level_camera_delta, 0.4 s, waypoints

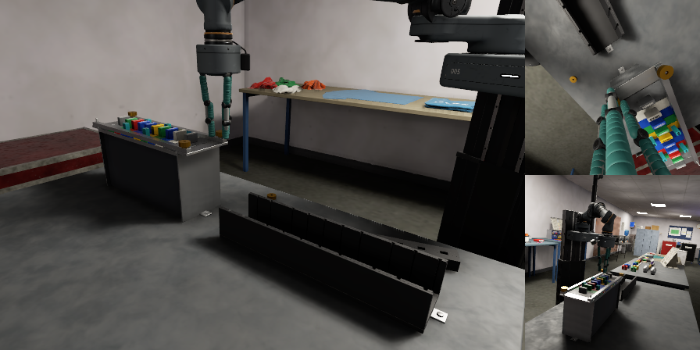R -98 198 809, 0 100 0, -46 0 -89, 30. Base. Camera 408, 1 36 93, 100 -2 0

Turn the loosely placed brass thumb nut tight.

R500500500500526500492
